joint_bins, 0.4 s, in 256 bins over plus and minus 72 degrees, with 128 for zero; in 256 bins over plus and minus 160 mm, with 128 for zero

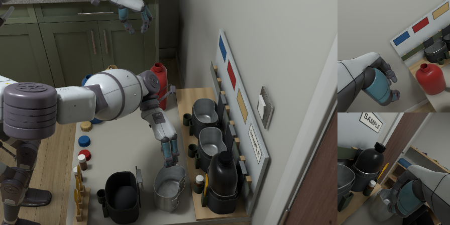R joints 132 34 -123 100 -125 102 -46, 799 -291 128, 13 -32 -94, 36 -87 34, 23, tips 21 37 153, 30 80 155, 5 80 154. L joints 122 65 -83 133 53 -84 75, 652 227 283, 16 2 -99, -98 -11 -16, 23, tips 21 -36 153, 29 -80 155, 5 -80 155. Torso joints 417. Base. Camera 816 -1060 1102, -2 71 -70, 100 4 1

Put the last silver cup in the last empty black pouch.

125 128 127 128 126 127 131 29 128 133 128 128 124 128 128 124 128 128 128 128 128 128 128 128 50 128 128 128 128 128 128 128 128 128 128 128 128 128
